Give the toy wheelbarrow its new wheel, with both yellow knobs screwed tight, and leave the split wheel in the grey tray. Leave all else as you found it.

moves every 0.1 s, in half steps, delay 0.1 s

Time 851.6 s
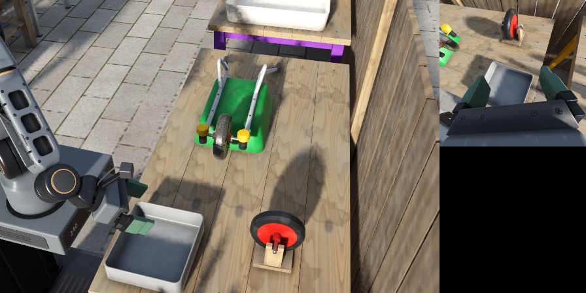C542 R461693404578560519525498403094e381607444

hold
R506500506502496501500
R512500515502492504500
R526500532506484509500
R539500553510474514500
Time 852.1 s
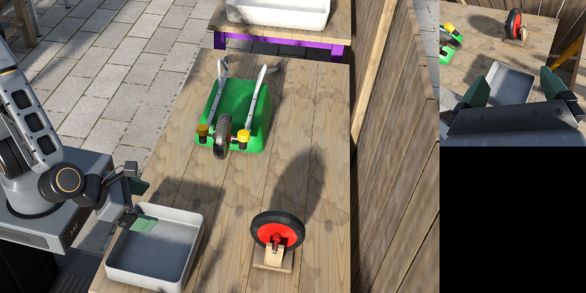C542 R464693408574562526532501405094e383607442

R549504574510468521500
R553506589508462527460
R551506597504460529460
R546508601502462530460
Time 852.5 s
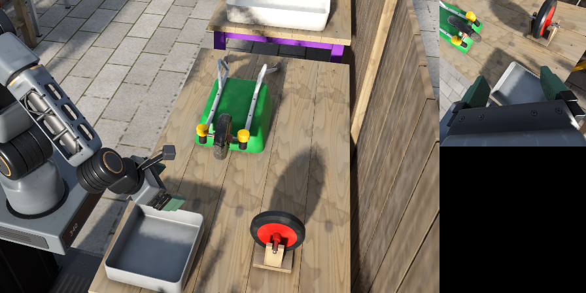C542 R475694426551573546554515417089e391607438

R537510602496466531460
R533512602490466532466
R530512602487468530500
R526514602482472527500
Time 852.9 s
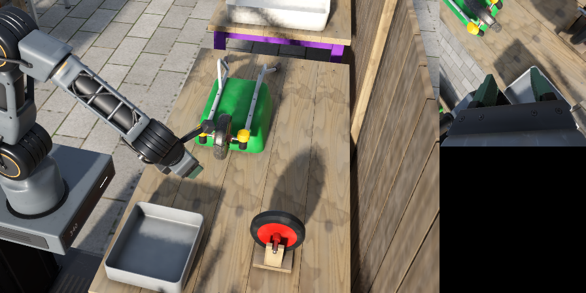C542 R483696448520584550569525432053e402610439

R522512604476474525500
R519512604472478520500
R516512602471480514500
R513510603470482509500
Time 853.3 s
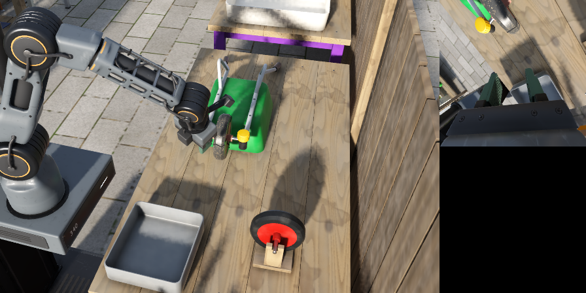C542 R487699471498594533577523440046e413613446

R510508600469486503500
R506506603469488499500
R503504596472490495500
R501502588477492492500
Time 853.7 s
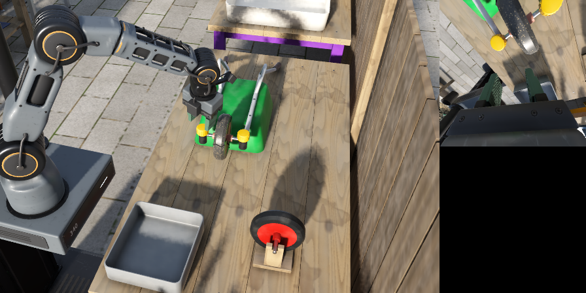C542 R488701493496599509582509444046e419618458

R499500567484494492500
R498500539490496493500
R498500521
hold
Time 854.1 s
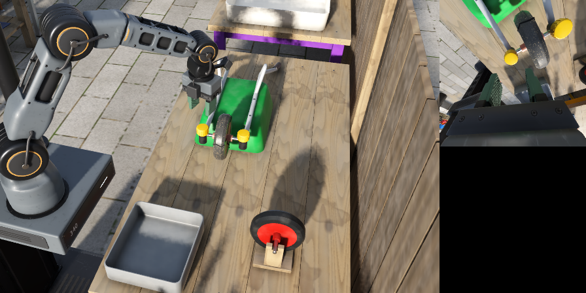C542 R488701504500600500584500446046e419620464

R502498501500500500500
hold
R500500500
R497512501500504500500
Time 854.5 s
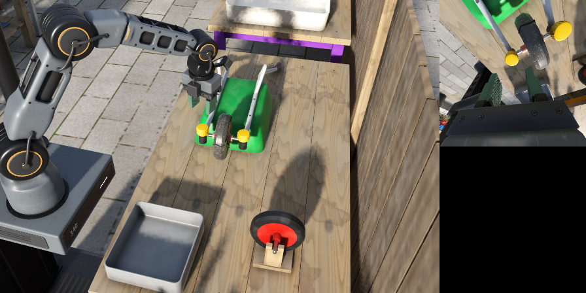C542 R488701504500600500584500446046e419620464

R497528501500512500500
R499544502502520501500
R499558502502524501500
R498564499500524500500
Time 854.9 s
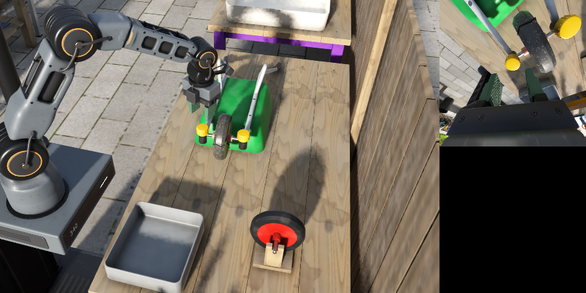C542 R488710504500600500577500436046e422622466

R500558500500524500500
R500548500500518500500
R500540500500510500500
R500526500500504500500
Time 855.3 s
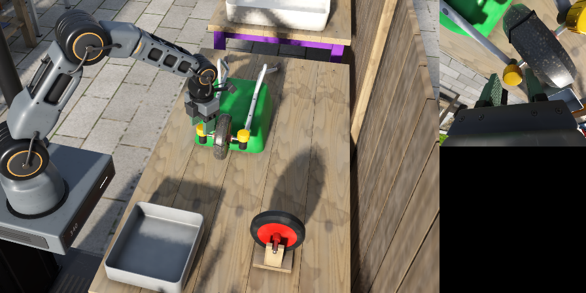C542 R488721504500600500567500426046e426625468

hold
hold
R500498500500500500478
hold
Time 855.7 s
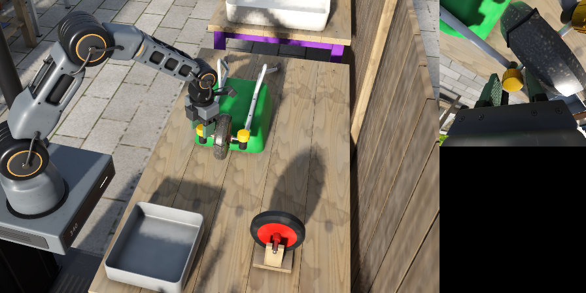C542 R488722504500600500567500426046e426626469

hold
hold
hold
hold
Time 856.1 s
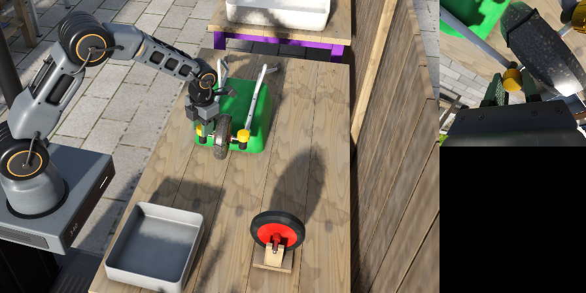C542 R488722504500600500567500426034e426626469

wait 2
R500500500500454500500
R500500500500406500500
R500500500500390500500
R500500500500390500500
